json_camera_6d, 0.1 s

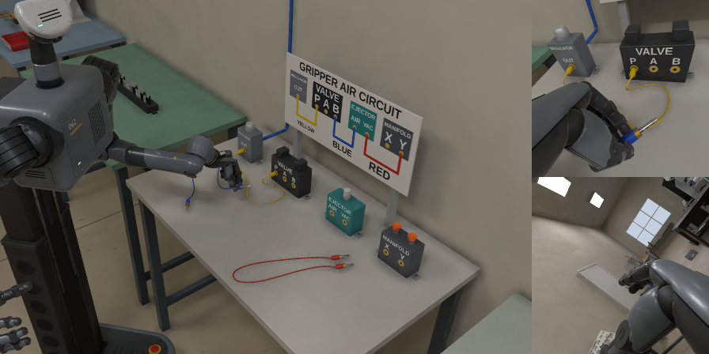R -459 243 1028, 95 -29 12, 25 44 -86, 96, tips 17 -13 122, 29 106 124, 6 107 125, -18 107 121. L -102 27 1890, 32 88 36, -29 45 -84, 7, tips 17 -31 124, 24 -57 125, 6 -53 124, -14 -42 57. Base. Camera 2059, 1 -82 -58
{"right": {"position": [-0.459, 0.243, 1.028], "rotation": [-0.197, -0.849, -0.490, 0.249, 0.440, -0.863], "gripper": 0.096, "thumb": [0.017, -0.013, 0.122], "index": [0.029, 0.106, 0.124], "middle": [0.006, 0.107, 0.125], "ring": [-0.018, 0.107, 0.121]}, "left": {"position": [-0.102, 0.027, 1.890], "rotation": [0.901, -0.166, -0.400, -0.292, 0.449, -0.844], "gripper": 0.007, "thumb": [0.017, -0.031, 0.124], "index": [0.024, -0.057, 0.125], "middle": [0.006, -0.053, 0.124], "ring": [-0.014, -0.042, 0.057]}, "base": [0.000, 0.000, 0.000]}

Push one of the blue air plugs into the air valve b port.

{"right": {"position": [-0.459, 0.242, 1.028], "rotation": [-0.198, -0.849, -0.489, 0.249, 0.439, -0.863], "gripper": 0.096, "thumb": [0.017, -0.013, 0.122], "index": [0.029, 0.106, 0.124], "middle": [0.006, 0.107, 0.125], "ring": [-0.018, 0.107, 0.121]}, "left": {"position": [-0.074, 0.032, 1.889], "rotation": [0.950, -0.268, -0.157, -0.062, 0.332, -0.941], "gripper": 0.000, "thumb": [0.019, -0.052, 0.117], "index": [0.023, -0.046, 0.121], "middle": [0.006, -0.045, 0.120], "ring": [-0.013, -0.042, 0.057]}, "base": [0.000, 0.000, 0.000]}
